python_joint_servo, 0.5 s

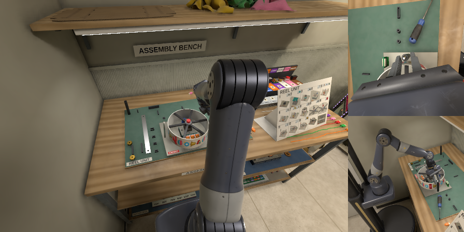R joints 15 33 87 -29 50 77, 523 -210 138, 12 -41 -90, -96 -26 0, 26. Torso joints 519. Base. Camera 21 133 688, 69 -18 -70, -25 -97 0
arm.servo_j([0.264, 0.584, 1.511, -0.503, 0.871, 1.337])
arm.gripper.move(0.026)
torso.move(0.519)
base.move(0.000, 0.000, 0.000)

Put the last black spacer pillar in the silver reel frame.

arm.servo_j([0.187, 0.533, 1.360, -0.321, 1.058, 1.344])
arm.gripper.move(0.031)
